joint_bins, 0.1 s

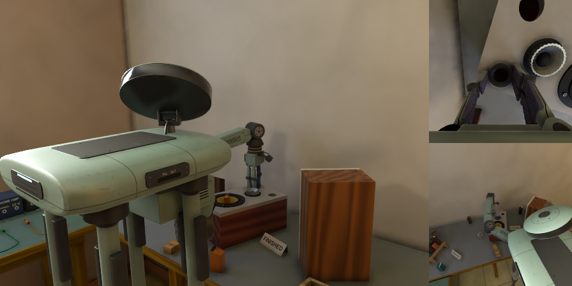R joints -57 107 81 76 76 102 62, 780 176 170, 1 0 -100, -99 -11 -1, 48. Torso joints 604. Base. Camera -483 -776 701, 71 67 -21, 68 -73 -3

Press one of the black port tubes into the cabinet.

128 127 129 129 129 127 128 82 128 128 128 128
